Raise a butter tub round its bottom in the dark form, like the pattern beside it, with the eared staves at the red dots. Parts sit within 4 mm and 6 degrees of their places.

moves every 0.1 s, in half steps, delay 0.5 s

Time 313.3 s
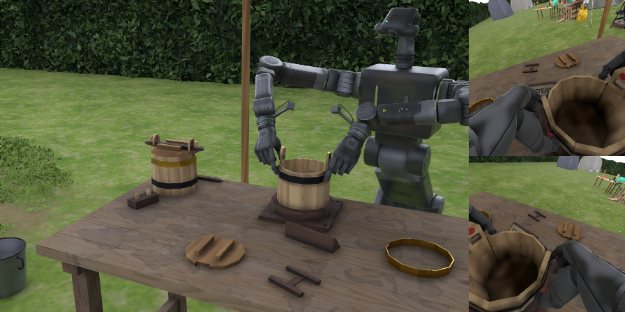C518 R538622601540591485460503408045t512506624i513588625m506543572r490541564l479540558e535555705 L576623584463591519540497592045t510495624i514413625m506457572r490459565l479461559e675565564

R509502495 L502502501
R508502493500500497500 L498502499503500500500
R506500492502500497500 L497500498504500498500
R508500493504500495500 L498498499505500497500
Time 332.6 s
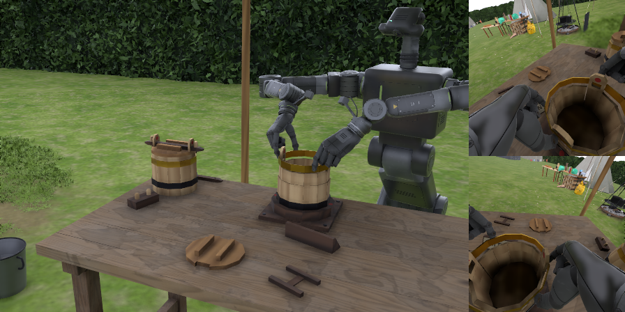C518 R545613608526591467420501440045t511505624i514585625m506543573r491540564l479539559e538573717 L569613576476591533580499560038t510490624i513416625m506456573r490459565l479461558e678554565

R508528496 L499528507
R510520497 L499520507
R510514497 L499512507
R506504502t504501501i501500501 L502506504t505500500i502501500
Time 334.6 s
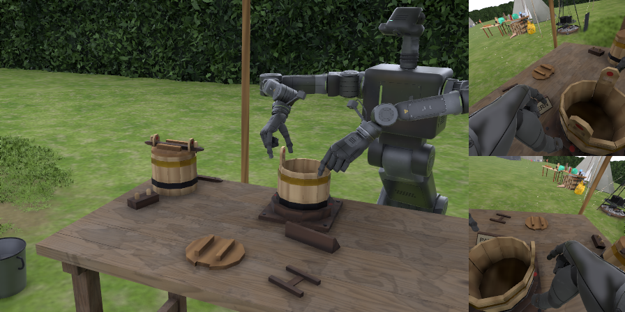C518 R540614615526591467420501440051t515502624i515592626m506543574r490540566l479539560e539573725 L574614570476591534580499560051t515498625i515408625m506456574r490459566l479461559e684556563

hold
Lt500501500i500499500m500500501
Lt500504500i502496500m499499511
Lt500508500i505491500m499491532
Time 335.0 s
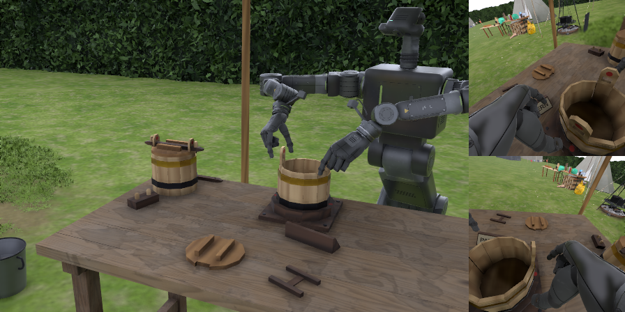C518 R540614615526591467420501440051t515502624i515592626m506543574r490540566l479539560e539573725 L574614570476591534580499560051t515498625i515408625m506456574r490459566l479461559e684556563

Lt500511499i506491500m499463546
Lt500510499i506491499m501441537
Lm501455517
Lm501473502
Lm501489499
hold
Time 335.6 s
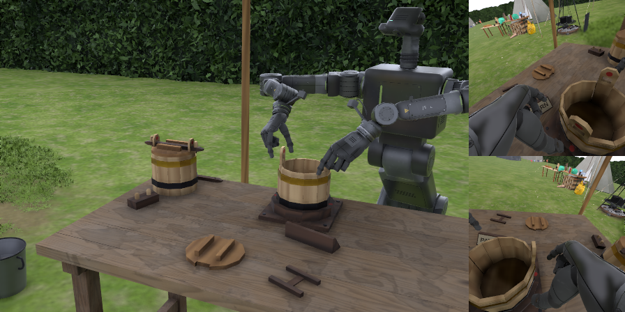C518 R540614615526591467420501440051t515502624i515592626m506543574r490540566l479539560e539573725 L574614570476591534580499560062t515504625i519401625m505453598r490459566l479461559e684556563

Lm500497500
hold
R500488503 L520502488497504500500t500491501i500505501m500506500
R496472505502502501500 L550512465490510500500i500511501m500512500
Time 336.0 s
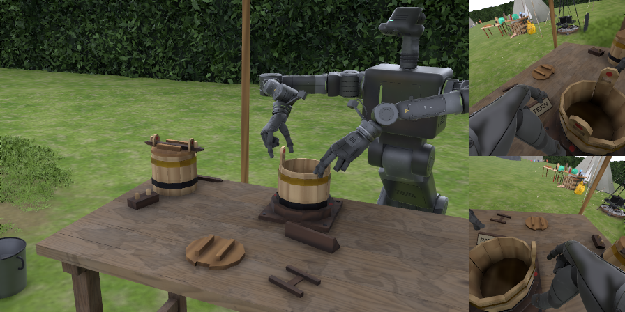C518 R540614615526591467420501440051t515502624i515592626m506543574r490540566l479539560e539573725 L574614570476591534580499560096t515512623i523394624m506398626r490459566l479461559e684556563

R493456505 L573518446488514499500t499500500i500501500m500502500
R496450505 L583520440488514499500t500505500e571512484
R500450503 L583520440490514500500
R504454501 L580522443491512498500
R508454496 L581522439490510497500
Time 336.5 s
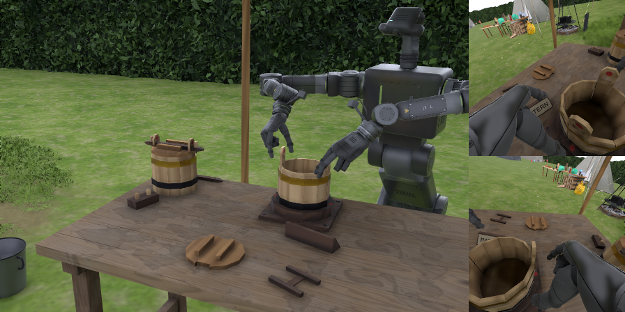C518 R540613615526591467420501440051t515502624i515592626m506543574r490540566l479539560e539572725 L577614568477592533581500558094t515507624i523398625m506397625r490459566l479461559e688557562

R512460494498498499500 L581522439491510495500
R511470496 L579522438492512497500e558522500
R506484499 L578522439492512497500e556518503
L578524439490512497500
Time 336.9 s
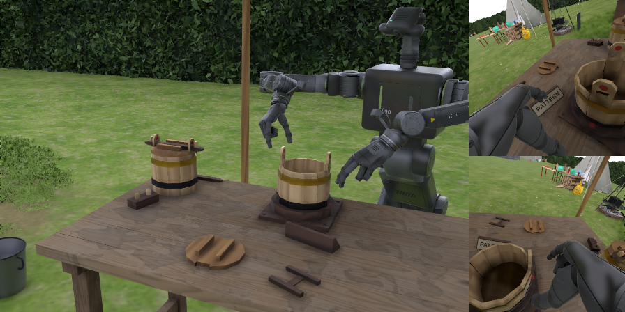C518 R539605616525591467420501440051t515502624i515592626m506543574r490540566l479539560e539570725 L591618557480594528586503551096t515510624i523397625m506397625r490459566l479461559e700559559

L577524438490512497500
L575522437491512495500
L575522437489512494500
L573522440488514493500e528514507
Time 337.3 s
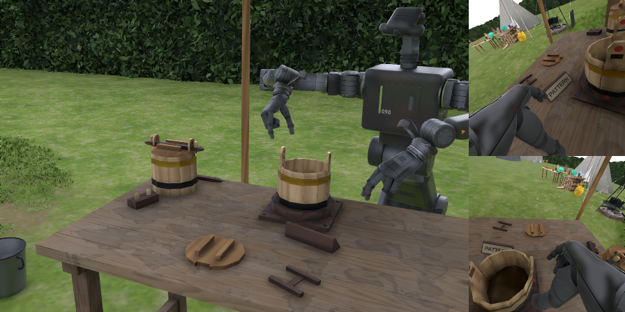C518 R540597615526591467420501440051t515502624i515592626m506543574r490540566l479539560e539568724 L608623545484596523590504544096t515510624i523397625m506397625r490459566l479461559e713564559

R502498501 L565520449486516492500e519508505
L547514463488514493500e510504503
L522506484
L505498497
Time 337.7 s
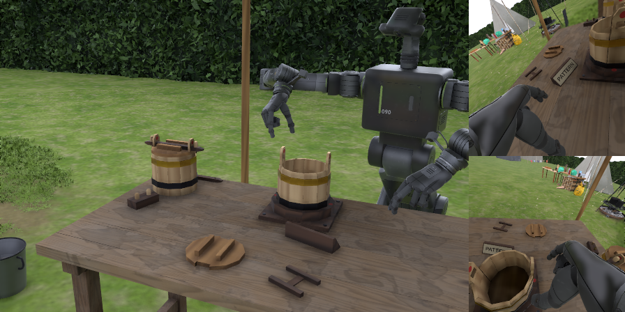C518 R540596615526591467420501440051t515502624i515592626m506543574r490540566l479539560e539568724 L624629532488598518593504536096t515510624i523397625m506397625r490459566l479461559e723569560

hold
hold
hold
hold
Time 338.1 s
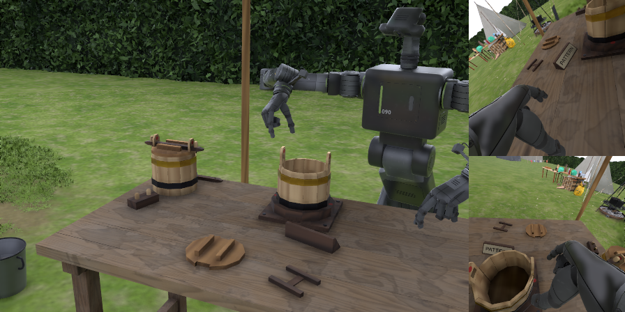C518 R540596615526591467420501440051t515502624i515592626m506543574r490540566l479539560e539568724 L638634520495599510597502525096t515510624i523397625m506397625r490459566l479461559e728572561

L499498502
R499498502 L498500503
hold
L500498503
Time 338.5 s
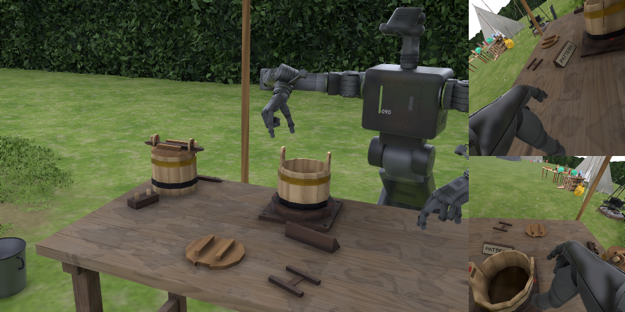C518 R540596615526591467420501440051t515502624i515592626m506543574r490540566l479539560e539568724 L638633520495599510597502525096t515510624i523397625m506397625r490459566l479461559e728572561

hold
hold
B502499498
B508495492
B518489483
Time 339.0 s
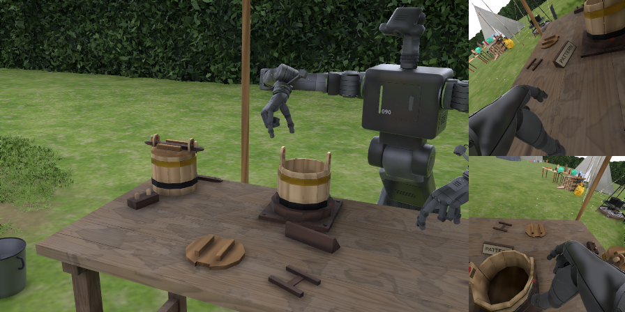C518 R540596615526591467420501440051t515502624i515592626m506543574r490540566l479539560e539568724 L638634520495599510597502525096t515510624i523397625m506397625r490459566l479461559e727572561

B527483473
B535478465
B542473458
B547469453
R499500502 B551466449
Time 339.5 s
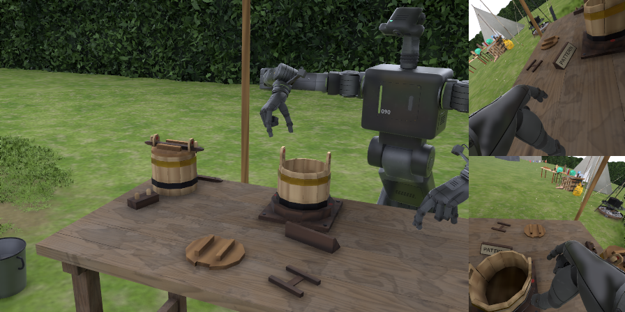C518 R536595617525591466419500442051t515502624i515592626m506543574r490540566l479539560e536568725 L631633520495599510597503523096t515510624i523397625m506397625r490459566l479461559e720572558

B554464446
B555463443
B555463443
B554464445
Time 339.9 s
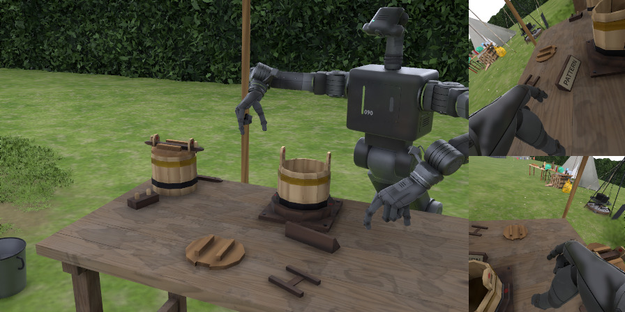C518 R508596627521591463412501452051t515502624i515592626m506543574r490540566l479539560e523568735 L590634519497599511599502510096t515510624i523397625m506397625r490459566l479461559e685572546

B550467449
B546470453
B541474459
B533479467
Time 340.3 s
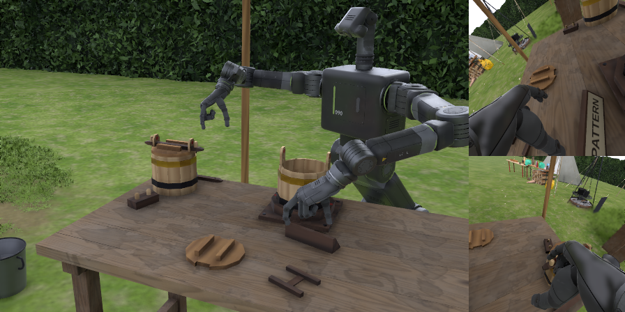C518 R478596644515591461406501466051t515502624i515592626m506543574r490540566l479539560e510568746 L543634525498599511600502496096t515510624i523397625m506397625r490459566l479461559e648572539

B525484474
B517489483
B508495492
hold
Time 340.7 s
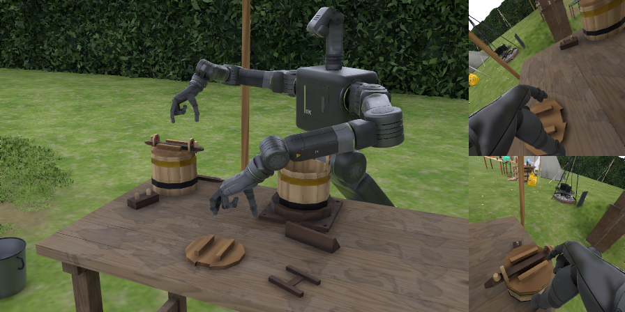C518 R449597666509590458402501480051t515502624i515592626m506543574r490540566l479539560e497568763 L496634538500599511598502481096t515510624i523397625m506397625r490459566l479461559e600572536

hold
hold
hold
hold
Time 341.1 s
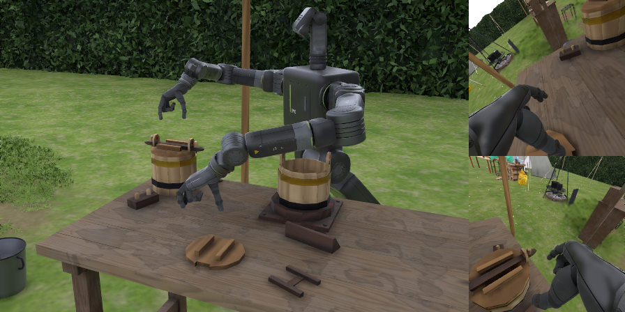C518 R438597678507590458401501487051t515502624i515592626m506543574r490540566l479539560e492568772 L476634547501599511597502474096t515510624i523397625m506397625r490459566l479461559e576572537

hold
hold
hold
hold
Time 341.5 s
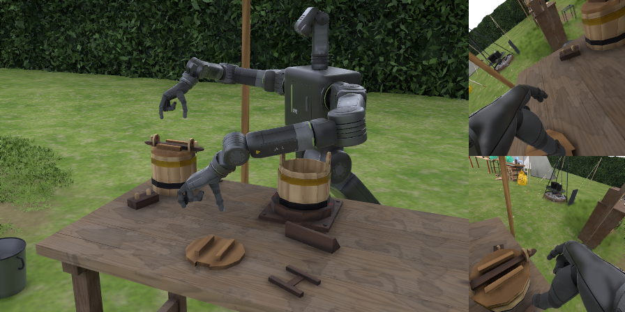C518 R439596677506591458401501487051t515502624i515592626m506543574r490540566l479539560e491568772 L477634546501599511597502474096t515510624i523397625m506397625r490459566l479461559e575572538

hold
L513506470496504502500
L527512440493508502500
L538518423492510504500
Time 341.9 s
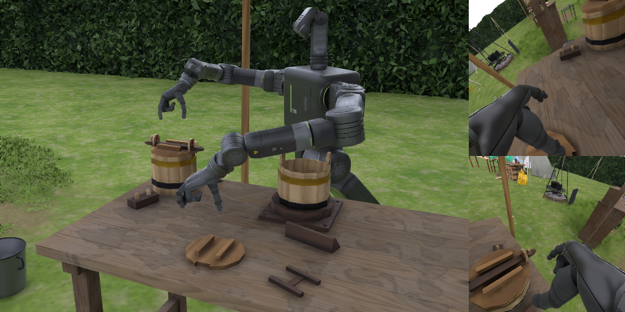C518 R438596677506591458401501487051t515502624i515592626m506543574r490540566l479539560e491568772 L476634546501599511597502474096t515510624i523397625m506397625r490459566l479461559e575572538

L536520424493512502500
L535522426490512500500
L529520434487512500500
L518510461492510501500e502500501
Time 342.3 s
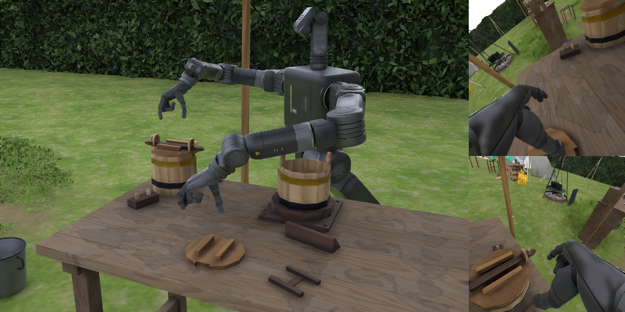C518 R438596677506590458401501487051t515502624i515592626m506543574r490540566l479539560e491568772 L479635540500600508596502471096t515510624i523397625m506397625r490459566l479461559e577573537

L507502488
hold
hold
hold
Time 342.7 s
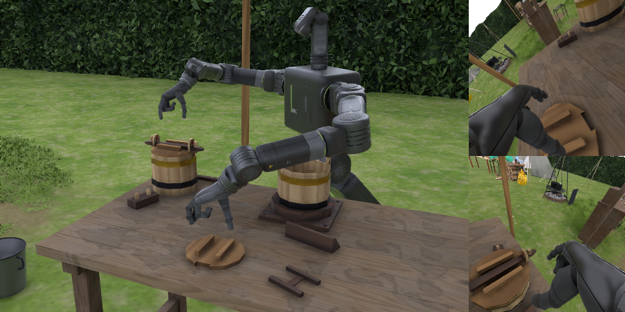C518 R439596677506591458401501487051t515502624i515592626m506543574r490540566l479539560e491568772 L485639526500600503593501464096t515510624i523397625m506397625r490459566l479461559e579576537

L504532501498498499500
L504562501
L504566501
L502542501t500495501i500505501m500502500
L503522502t500490501i500510501m500508500
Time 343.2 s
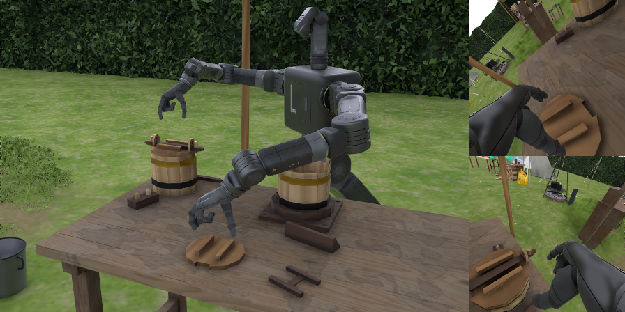C518 R438596677506591458401501487051t515502624i515592626m506543574r490540566l479539560e491568772 L487640523500600501592501461096t515510624i523397625m506397625r490459566l479461559e578576537

L503508502t499487500i500513500m500512500
L502500501t499489500i500510500m500512500
Lt499500500i500499500m500501500
Lt501493501i500501501m500501500r500500499l500500499
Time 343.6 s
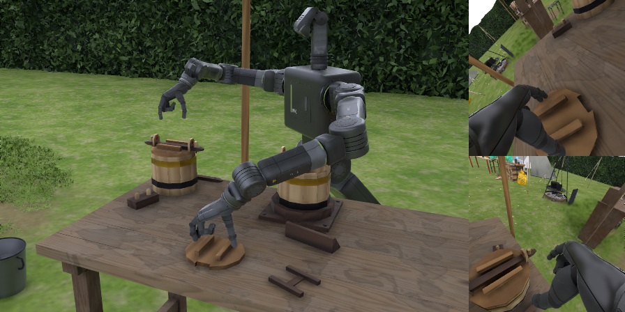C518 R438596677506591458401501487051t515502624i515592626m506543574r490540566l479539560e491568772 L487650523500600500592500462096t515510624i523397625m506397625r490459566l479461559e577581538

Lt501483501i500506501m500504500r500500497l501500497
Lt501480501i500509501m500508500
Lt500480499i499511500m500511499r500500497l501499497
L500496503i499512500r500500497l500500498
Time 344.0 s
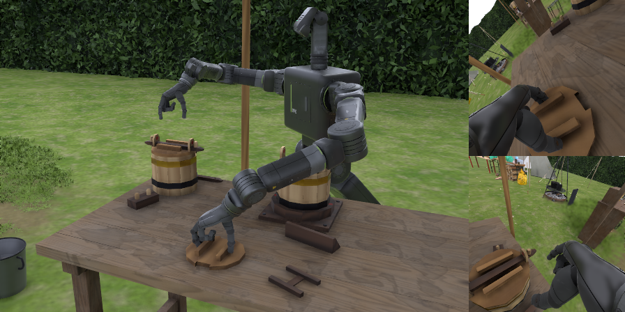C518 R438596677506591458401501487051t515502624i515592626m506543574r490540566l479539560e491568772 L487653523500600500592500462077t515499625i523407626m506407625r490459566l479461559e577582538

L500492503l500500498
L502478501t501480499i500510500r500500497l500500498
L502460501l500499498
L500448500
L502448501r500499498l500499498
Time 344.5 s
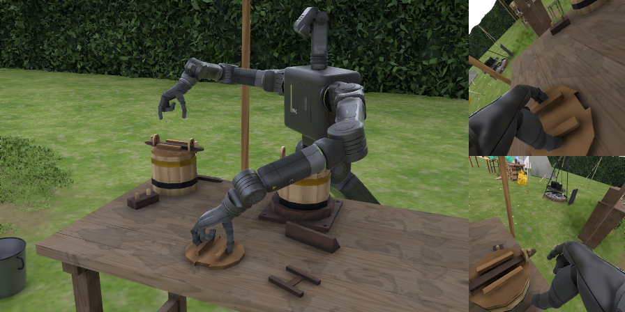C518 R438596677506591458401501487051t515502624i515592626m506543574r490540566l479539560e491568772 L487653523500600500592500462073t515496625i524408626m507407626r490459562l479461556e577582538

L502464501e502480497
L502484501
Lr499499499l500499499
hold
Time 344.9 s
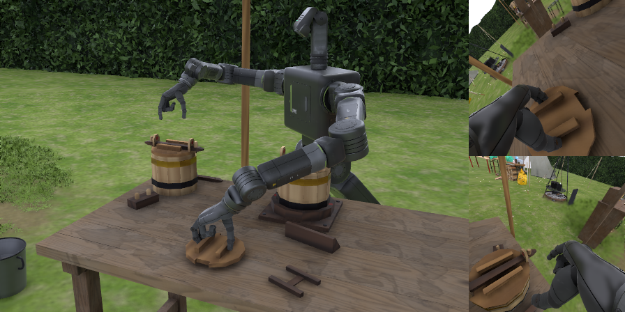C518 R438596677506591458401501487051t515502624i515592626m506543574r490540566l479539560e491568772 L487649523500600500592500462073t515496625i524409626m507408625r490459559l479460553e578580537

hold
L510462500498484499500
L518428496498470496500
L526408493500464497500
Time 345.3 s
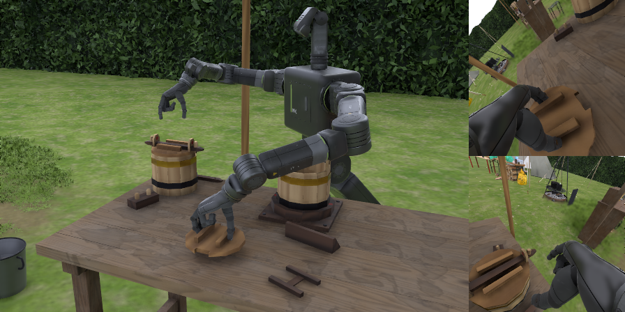C518 R438596677506591458401501487051t515502624i515592626m506543574r490540566l479539560e491568772 L487643523500600500592500462073t515496625i524409626m507408625r490458557l478459552e579577537

L533408493500464497500
L535408497500464497500
L533404503500462497500
L530402511501462498500e541468499
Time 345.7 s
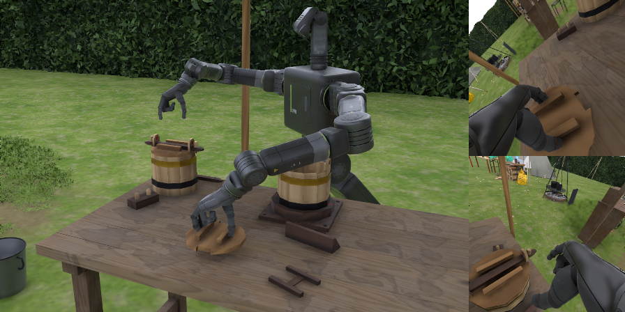C518 R438597677506591458401501487051t515502624i515592626m506543574r490540566l479539560e491568772 L488639523501600499595499468073t515496625i524409626m507408625r490458557l478458551e580576536

Re500494500 L527400521500462500500e534468502
L522404530499464502500
L517410536499462502500
L511416534499462502500t502480499i499510500r500499499
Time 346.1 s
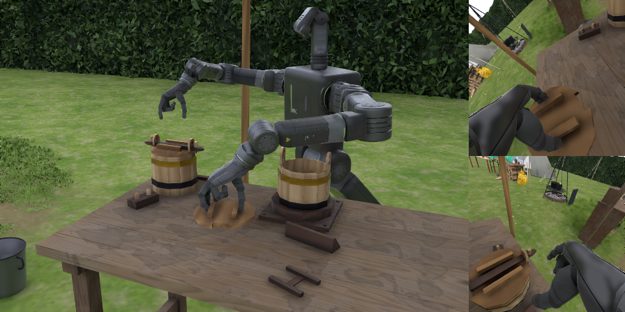C518 R439596677506591458401501487051t515502624i515592626m506543574r490540566l479539560e491568772 L495621521503600500600497494073t515496625i524409626m507408625r490458557l478458551e591568535

L511430529499464502500
L506460518499478502500
hold
hold
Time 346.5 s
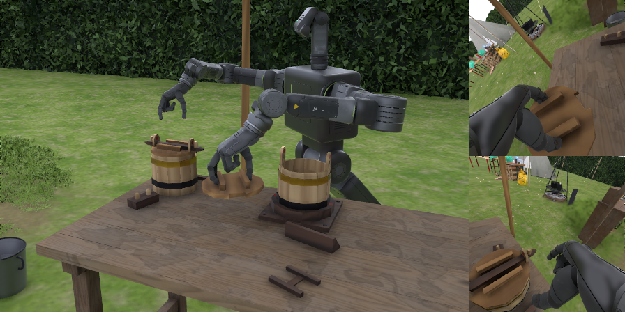C518 R438596677506591458401501487051t515502624i515592626m506543574r490540566l479539560e491567772 L500602526503600500598498521073t515496625i524409626m507408625r490458557l478458551e599562535

hold
hold
hold
L502496504
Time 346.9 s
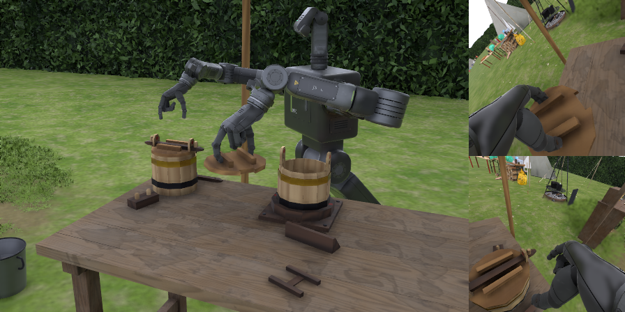C518 R438596677506591458401501487051t515502624i515592626m506543574r490540566l479539560e491567772 L501590530501600499592499540073t516496625i524409625m507408625r490457556l478458551e600559535

hold
hold
hold
B499498502
B497491509
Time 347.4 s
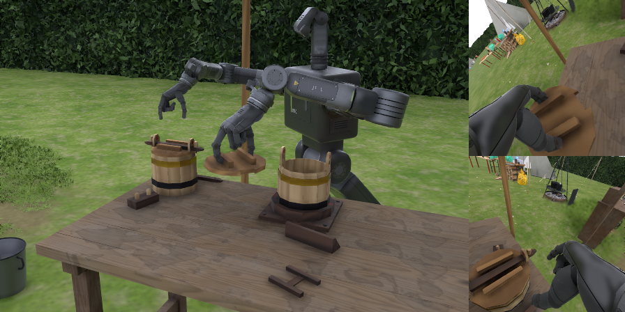C518 R438596677506591458401501487051t515502624i515592626m506543574r490540566l479539560e491567772 L501590530501600499592499540073t516496625i524409625m507408625r490457556l478458551e600559535

B494480518
L501494508500500500500 B491469528
Lt500480500 B488460536
B486451544
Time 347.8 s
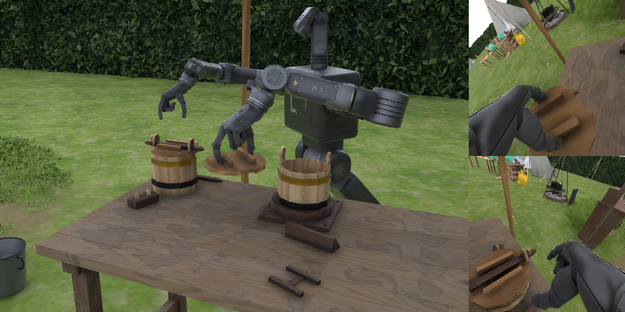C518 R438596677506591458401501487051t515502624i515592626m506543574r490540566l479539560e491567772 L501590531501600499592499540073t516496625i524409625m507408625r490457556l478458551e600559535

B485445550
B484441555
B483438558
B483436559
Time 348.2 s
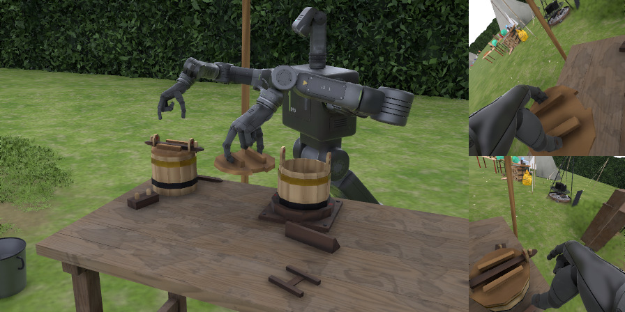C518 R437596678509591459402501481051t515502624i515592626m506543574r490540566l479539560e486567776 L509591535502600500589499546073t516496625i524409625m507408625r490457556l478458551e605559544

L500496503 B483436559
B484439556
B484442553
B486449547
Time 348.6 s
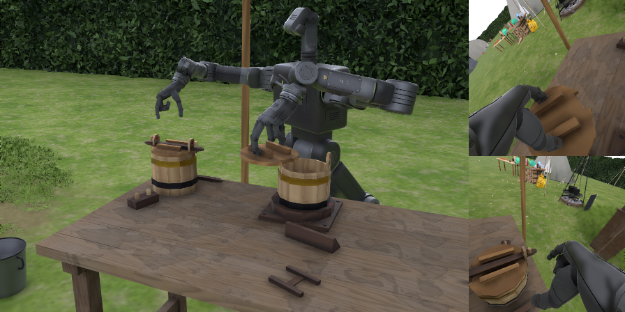C518 R434596681516591461407501464051t515502624i515592626m506543574r490540566l479539560e462567786 L530591554502600500579499561073t515497625i524409625m507409625r490457556l478458551e624559582

B488456540
B490464533
B492474524
B495485515
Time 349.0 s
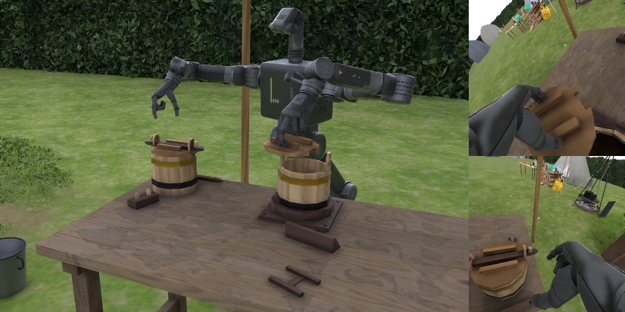C518 R431596683522590464414501450051t515502624i515592626m506543574r490540566l479539560e445567791 L545590573502600500569499572073t515497625i524409625m507409625r490457556l478458551e633559610

hold
hold
hold
hold
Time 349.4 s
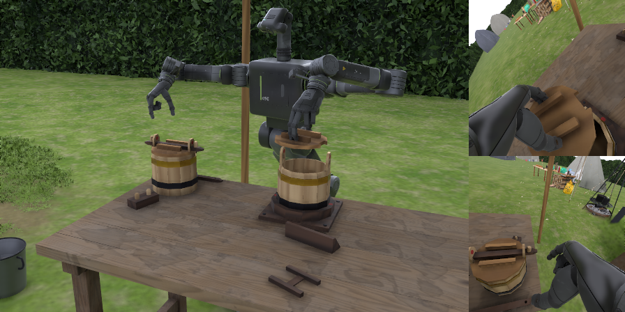C518 R427596685526590466420501440051t515502624i515592626m506543574r490540566l479539560e428567793 L553590588502600500560499580073t515497625i524409625m507409625r490457556l478458551e637559638

hold
hold
hold
hold
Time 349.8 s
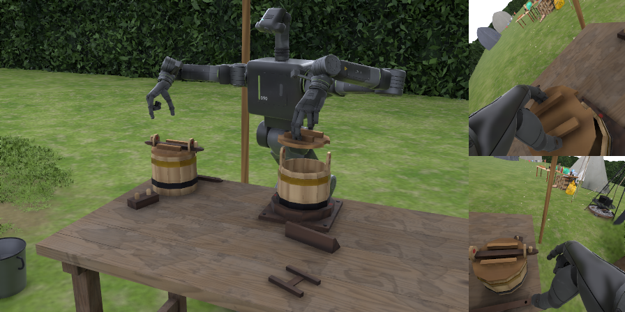C518 R428596684527591467421501439051t515502624i515592626m506543574r490540566l479539560e425567793 L556591589501600501559499581073t515497625i524409625m507409625r490457556l478458551e638559643

hold
L503498505500488500500
L507500511500474500500
L509508517498468499500
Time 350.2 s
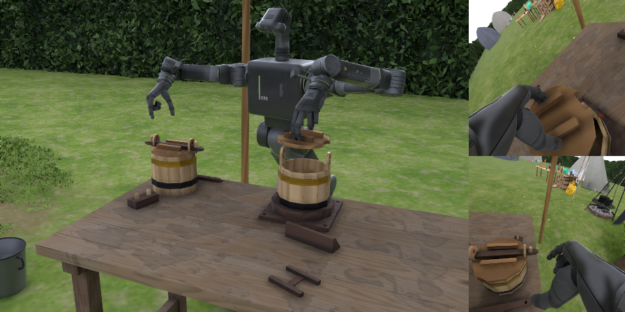C518 R427596684527591467421501439051t515502624i515592626m506543574r490540566l479539560e425567793 L555590590502600500559499581073t515497625i524409625m507409625r490457556l478458551e638559643

L513516523498470499500
L509512517500482500500
hold
hold
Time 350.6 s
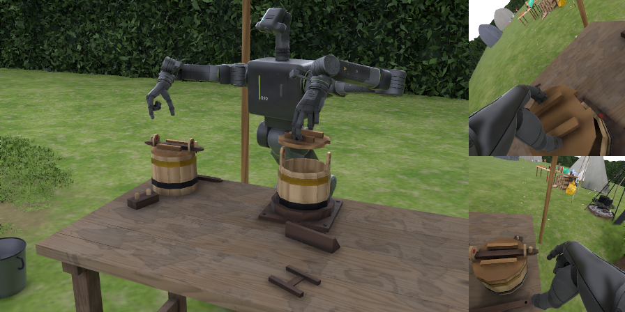C518 R427596684527591467421501439051t515502624i515592626m506543574r490540566l479539560e425567793 L556591590502600501552499585073t515497625i524409625m507409625r490457556l478458551e638559643

hold
L500504503503500505500
L502512501504500511500
L504516501504500511500
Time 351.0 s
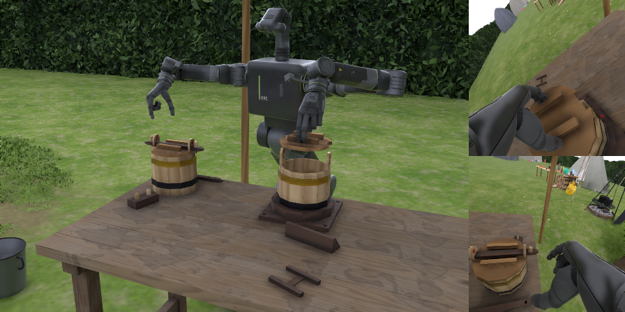C518 R427596684527591467421501439051t515502624i515592626m506543574r490540566l479539560e425567793 L557594593502600500539499592073t515497625i524409625m507409625r490457556l478458551e639560644

L503514502502500507500
L500510503
L500508503
L503502500
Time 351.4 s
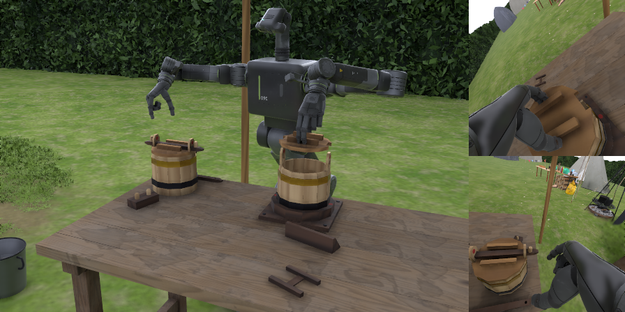C518 R427596684527591467421501439051t515502624i515592626m506543574r490540566l479539560e425567793 L557595593498600502539499592073t515497625i524409625m507409625r490457556l478458551e640561645

L507500498
hold
L503500502498500499500t499480499
L499504504497500495500
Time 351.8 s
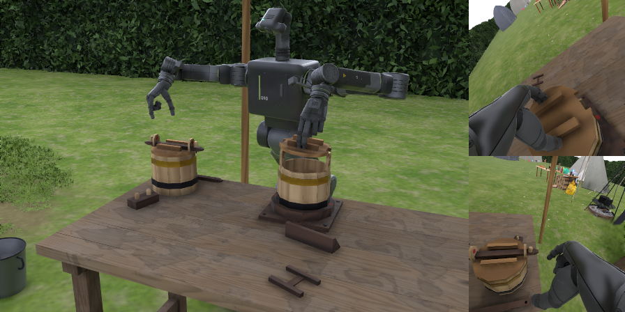C518 R427596684527591467421501439051t515502624i515592626m506543574r490540566l479539560e425567793 L557598593495600503539499592073t515497625i524409625m507409625r490457556l478458551e641562645

L498510503496500492500
L495512503496500489500
L495510503497500490500
L496506505t502480500i499510501
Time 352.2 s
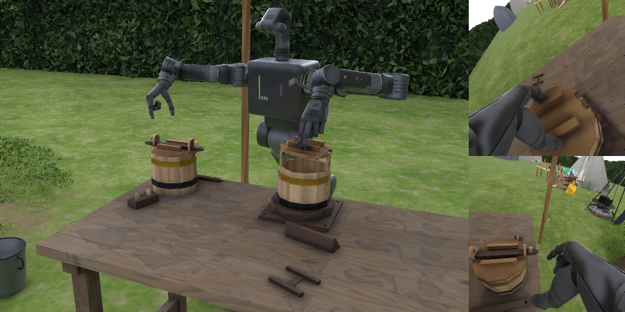C518 R427596684527591467421501439051t515502624i515592626m506543574r490540566l479539560e425567793 L558599593495600503539499592073t515497625i524409625m507409625r490457556l478458551e642562646

L500500503498500499500
L500496503
hold
hold
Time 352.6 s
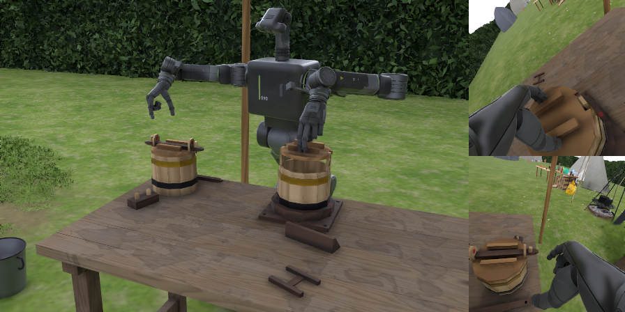C518 R427596684527591467421501439051t515502624i515592626m506543574r490540566l479539560e425567793 L558601593501600501539499592073t514497625i524409625m507408625r490457556l478458551e641562645

L500516503500500503500
L500534503499498504500
L502542501500498503500
L502534501
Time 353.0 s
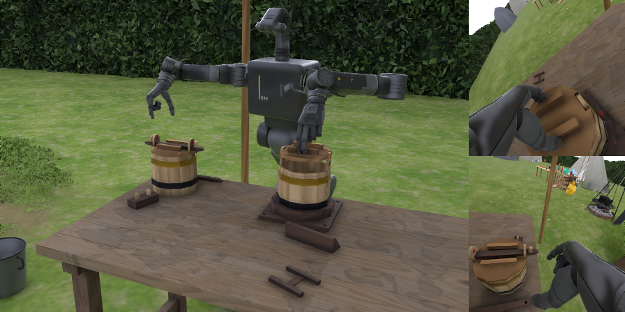C518 R427596684527591467421501439051t515502624i515592626m506543574r490540566l479539560e425567793 L558602593503600500539499592073t515497625i523409626m507408625r490457556l478458551e640562644

L502524501
L500516503
hold
hold
